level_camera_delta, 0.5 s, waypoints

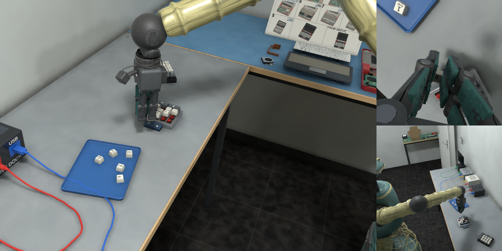R -58 592 845, 0 100 -1, -33 1 94, 14. Camera 670, 6 60 80, 100 -10 0

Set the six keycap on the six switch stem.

R528509593500575500496
